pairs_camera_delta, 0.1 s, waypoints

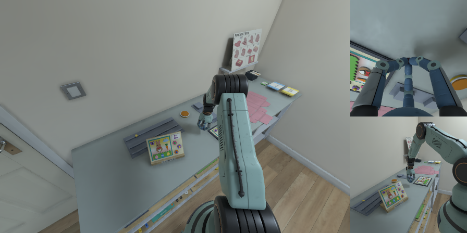R 209 84 959, 0 73 68, -56 -57 61, 5, tips 0 -10 145, 9 5 145, -9 5 145. Base. Camera 769, 0 -73 -68

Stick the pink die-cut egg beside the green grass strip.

position x=+83 y=+22 z=-24 rotation rx=+0.1 ry=+0.1 rz=-0.1 grip=-1 thumb thumb_x=+0 thumb_y=+15 thumb_z=-9 index index_x=-20 index_y=-11 index_z=-14 middle middle_x=+20 middle_y=-11 middle_z=-14 | base forward=+1 left=+1 turn_left=+0.0
